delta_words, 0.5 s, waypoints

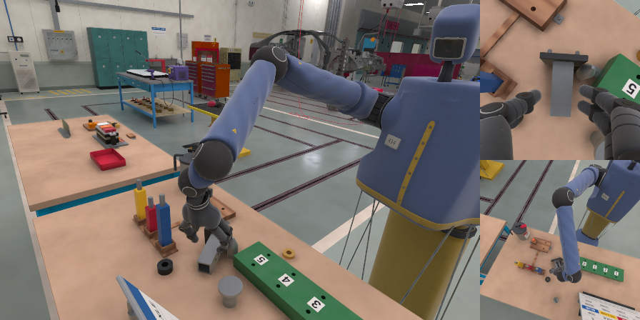R -74 561 680, 10 94 32, 96 -1 -27, 65, tips 0 -45 177, 15 43 178, -15 44 178. Base. Camera 657, 2 39 92, 100 -5 0

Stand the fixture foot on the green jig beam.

R right 8 down 60 away 19 tipaway 6 tipright 2 close 9t500504500i500497501m500496500 B500500500
